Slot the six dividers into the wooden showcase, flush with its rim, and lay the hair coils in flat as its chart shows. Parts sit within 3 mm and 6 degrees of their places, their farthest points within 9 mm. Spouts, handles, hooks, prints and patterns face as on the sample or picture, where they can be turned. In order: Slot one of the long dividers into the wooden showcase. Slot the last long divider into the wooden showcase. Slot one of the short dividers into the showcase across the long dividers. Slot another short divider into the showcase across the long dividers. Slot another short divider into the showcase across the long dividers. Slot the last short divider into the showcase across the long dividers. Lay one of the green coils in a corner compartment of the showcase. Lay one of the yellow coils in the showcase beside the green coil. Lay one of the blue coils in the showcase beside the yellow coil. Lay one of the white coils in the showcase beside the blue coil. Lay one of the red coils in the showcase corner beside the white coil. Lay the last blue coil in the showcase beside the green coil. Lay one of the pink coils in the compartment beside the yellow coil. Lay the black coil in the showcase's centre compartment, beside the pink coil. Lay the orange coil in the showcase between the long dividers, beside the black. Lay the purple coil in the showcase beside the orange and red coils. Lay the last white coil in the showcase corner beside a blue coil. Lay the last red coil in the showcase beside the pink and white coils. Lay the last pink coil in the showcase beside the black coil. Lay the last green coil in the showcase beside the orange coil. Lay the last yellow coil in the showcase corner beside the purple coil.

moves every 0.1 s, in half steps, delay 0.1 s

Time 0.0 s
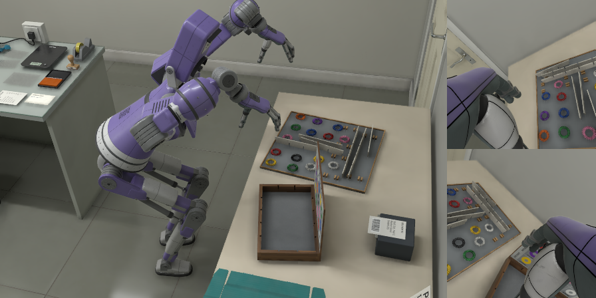C540 R511779612500600500600500498096t515488623i521606624m504606625r487607622e424760581 L531769698500600500400500502096t515512623i521394624m504394625r487393622e495760762

hold
R500498500 L500496500
R498490501e499492498 L498490501e505498496
R497480499e499484498 L498480501e507494492
R497472499e499474498 L497472499e507486492
R500466500e497464499 L499466498e505478491
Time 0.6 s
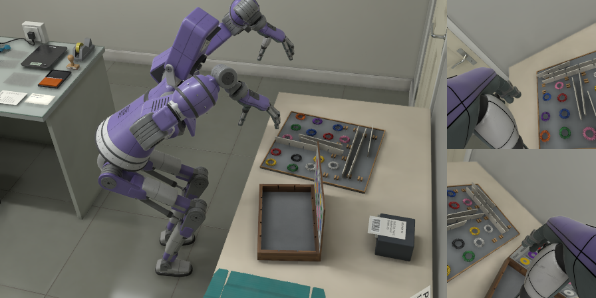C540 R510776612500600500600500498096t515488623i521606624m504606625r487607622e424758581 L530766698500600500400500502096t515512623i521394624m504394625r487393622e495759762

R500456500e496456502 L500458500e500470491
R500450500499500498500e497452504 L500450500e499466489
R500446500e497450504 L498446501e497462488
R500452500e497452504 L500452500499500498500e496462493
R500458500e496456502 L500458500e494464496
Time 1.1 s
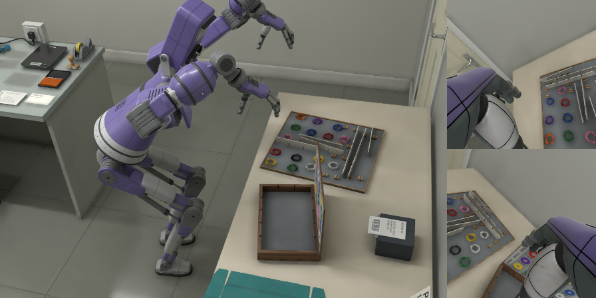C540 R510764612501600499600499498096t515488623i521606624m504606625r487607622e423746582 L530753698500600500400500502096t515512623i521394624m504394625r487393622e495751759

R500460500e496458502 L500460500e494464496
R500458500e499456503 L500458500e493460495
R500460500e498458501 L500460500e496462495
R500460500e498458501 L500458500e496462495
R500460500e496458502 L500460500e494462496
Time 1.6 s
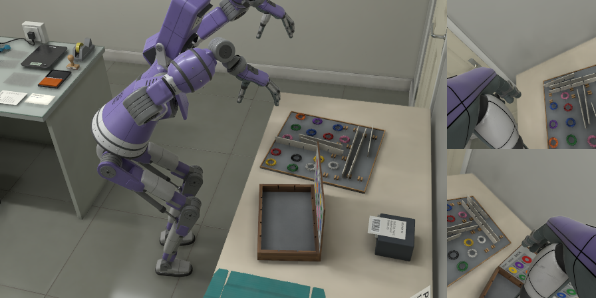C540 R510753612501600499600499498096t515488623i521606624m504606625r487607622e423735582 L530742698501600500400501502096t515512623i521394624m504394625r487393622e494741758

R500460500e497458504 L500460500e494462496
R500460500e499460503 L500462500502500499500e496462495
R500460500e498460501 L500460500e496462495
R500458500e496458502 L500458500e496460495
R500456500e496456502 L500458500e496460495
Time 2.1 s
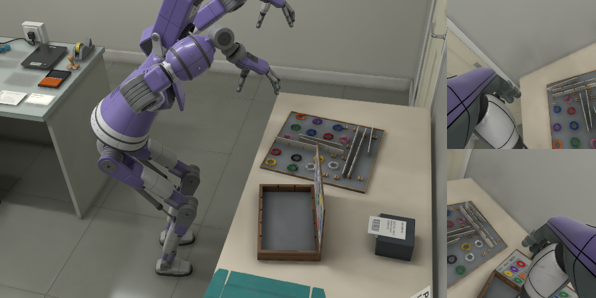C540 R510742612501600499600499498096t515488623i521606624m504606625r487607622e422724583 L530731698501600500400501502096t515512623i521394624m504394625r487393622e492731757

R500456500e496456502 L500456500e496460495
R500456500e496456502 L500454500e494458496
R500456500e496454502 L500456500e495458498
R500454500e496454502 L500456500e494460496
R500454500e495452503 L500454500e494460496
